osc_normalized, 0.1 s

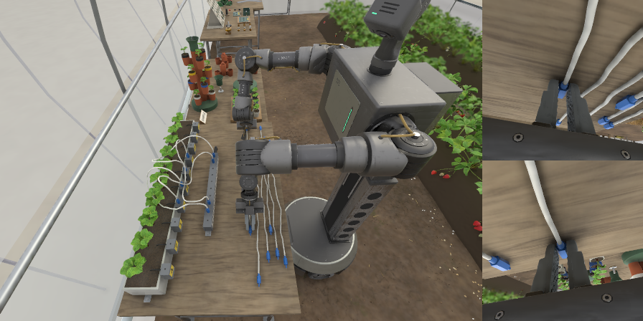R 443 -394 16, -1 -57 -82, 100 -3 0, 12. L 459 231 16, 2 57 -82, -100 3 0, 12. Base. Camera 474 627 884, 1 -66 -75, -100 3 -4

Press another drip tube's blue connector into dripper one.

[0.001, 0.004, 0.059, 0.000, 0.000, 0.000, 1.00, 0.002, -0.003, 0.059, 0.000, 0.000, 0.000, 1.00, 0.000, 0.000, 0.000]
